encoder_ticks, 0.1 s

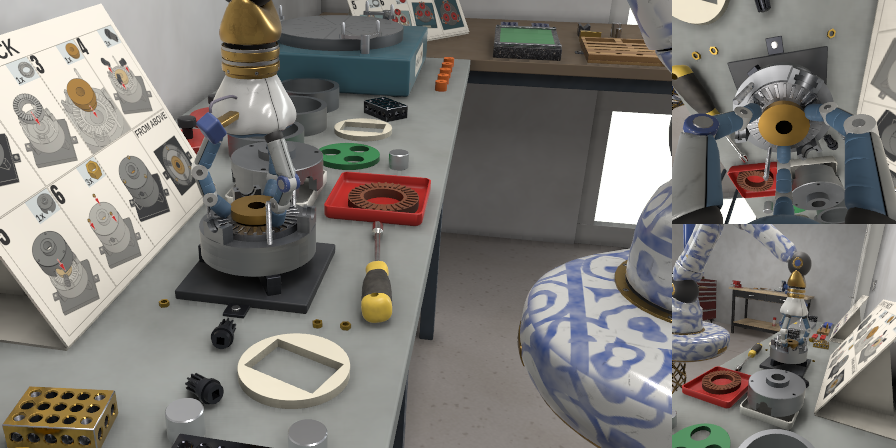R joints 8 27 12 98 -7 55 43, 532 8 92, 1 0 -100, 80 -60 1, 57, tips 0 -37 146, 30 17 145, -32 18 145. Torso joints 450. Base. Camera 264 733 426, 21 -88 -42, -97 -24 0
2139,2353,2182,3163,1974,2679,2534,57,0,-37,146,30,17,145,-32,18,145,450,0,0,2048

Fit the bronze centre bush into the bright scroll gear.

2140,2347,2182,3159,1976,2688,2533,57,0,-39,146,33,19,146,-33,19,146,450,0,0,2048
